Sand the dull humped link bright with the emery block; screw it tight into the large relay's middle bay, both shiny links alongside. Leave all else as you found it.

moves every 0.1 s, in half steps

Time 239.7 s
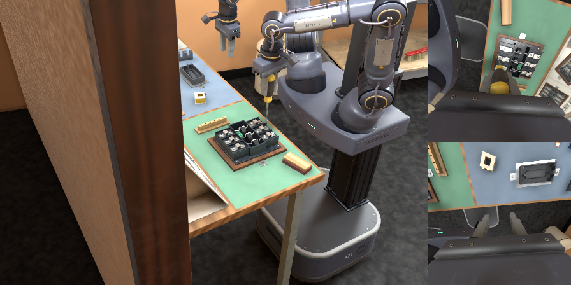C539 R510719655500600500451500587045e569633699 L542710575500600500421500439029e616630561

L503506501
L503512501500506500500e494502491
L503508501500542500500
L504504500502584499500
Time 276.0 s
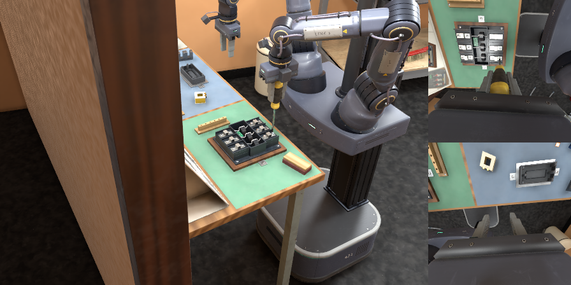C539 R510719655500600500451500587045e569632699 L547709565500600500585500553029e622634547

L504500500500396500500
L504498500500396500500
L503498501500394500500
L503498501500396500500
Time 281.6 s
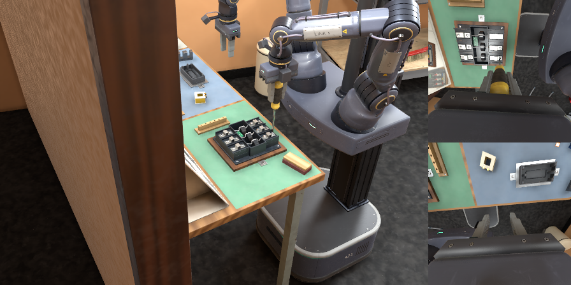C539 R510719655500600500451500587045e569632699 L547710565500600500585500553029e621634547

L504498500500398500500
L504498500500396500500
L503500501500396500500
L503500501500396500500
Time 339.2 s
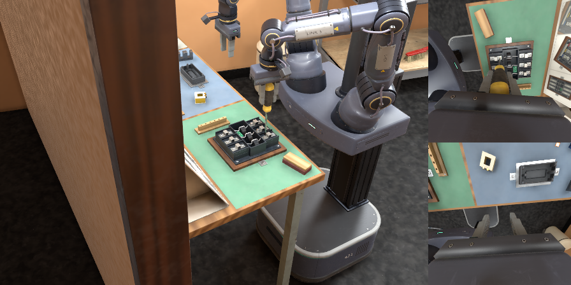C539 R510719656500600500451500587045e569632699 L540710562500600500409501459029e616632554

L502500499500404500500
L503498501498440501500
L503498501498478501500
hold
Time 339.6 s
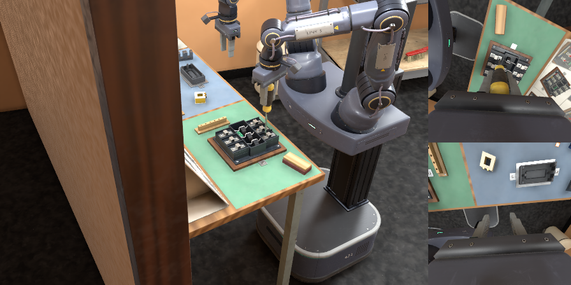C539 R510719655500600500451500587045e569632699 L540710562500600500430500428029e616632555

hold
L502506499
L503512501500508500500
L503508501502544499500
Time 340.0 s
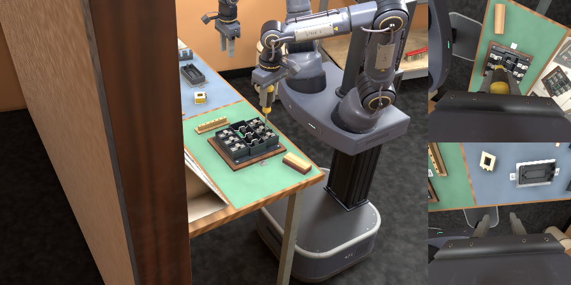C539 R510719655500600500451500587045e569632699 L540711562500600500426500433029e615632555

L503506501500584500500
L504506500500602500500
L504506500502606499500
L504506499502606499500
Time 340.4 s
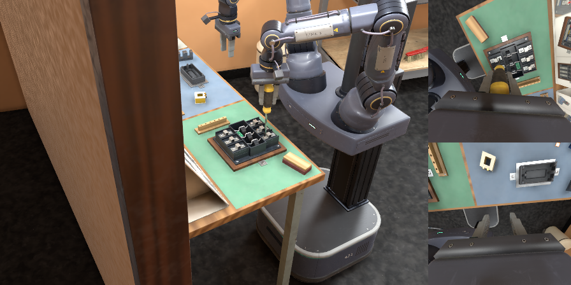C539 R510719655500600500451500587045e569632699 L540711562500600500400500503029e615633553

L504506500500606500500
L504506500500606500500
L504506499500606500500
L504506499502604499500
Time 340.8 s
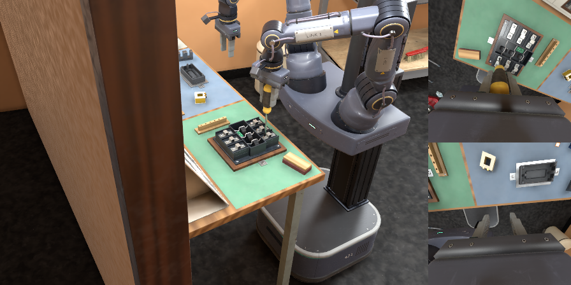C539 R510719655500600500451500587045e569632699 L540711562500600500432500573029e615634551

L502506499500606500500
L502506499500606500500
L502506499500604500500e496510478
L502506499500606500500
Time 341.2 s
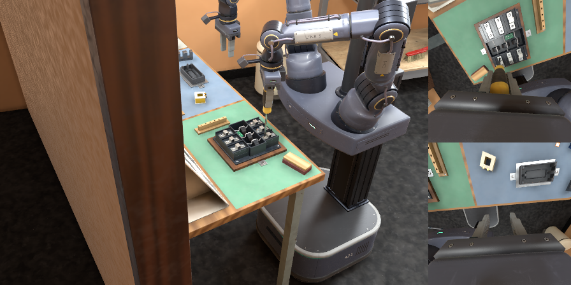C539 R510719655500600500451500587045e569632699 L540711562500600499505501600029e615635547

L502506499500608500500
L502506499500604500500
L502506499500606500500
L502506499500604500500
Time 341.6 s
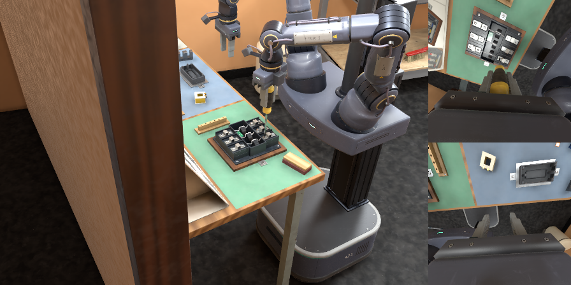C539 R510719655500600500451500587045e569632699 L540711562500600499575500566029e615637544

L500506500500604500500
L500506500502606499500
L500506500503606501500
L503506501501604502500
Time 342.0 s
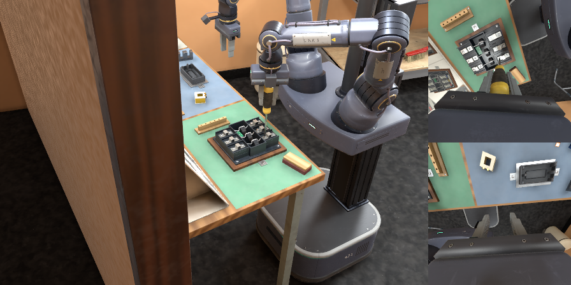C539 R510719655500600500451500587045e569632699 L540711562500600500600500492029e614639540

L501506502501604502500
L501506502500604500500e493518472
L501504502502598499500
L503498501503562501500
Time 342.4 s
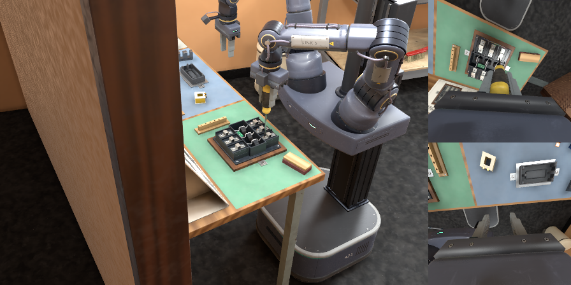C539 R510719655500600500451500587045e569632699 L540711562501600500570499428029e612642536

L503492501501514502500
L503490501501462502500
L503494501500418500500
L502496499500398500500
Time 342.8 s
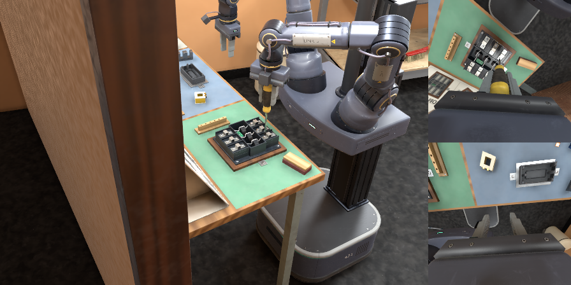C539 R510719655500600500451500587045e569632699 L540710562500600500591500459029e614641538

L502498499500396500500
L504498499500396500500
L504498500500398500500
L503498501500394500500
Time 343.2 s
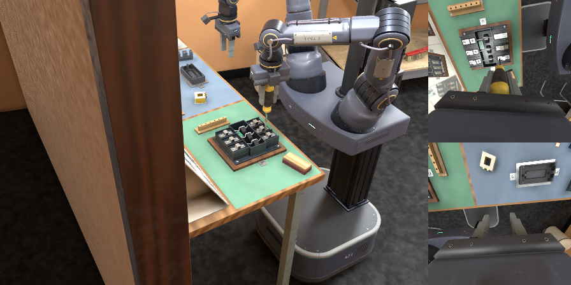C539 R510719655500600500451500587045e569632699 L540710562500600500593500536029e615638542

L503498501500396500500
L503498501500394500500
L504498500500398500500
L504498500500396500500
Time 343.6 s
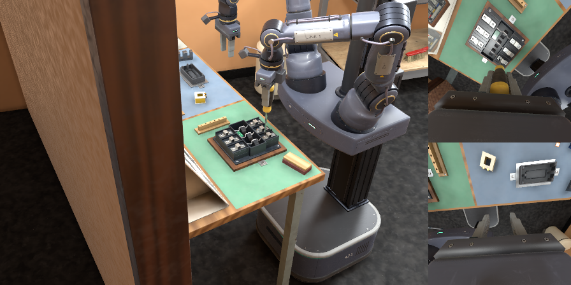C539 R510719655500600500451500587045e569632699 L540710562500600500539500592029e615636546

L503498501500394500500
L503500501500394500500
L503500501500396500500e500498506
L503498501500396500500
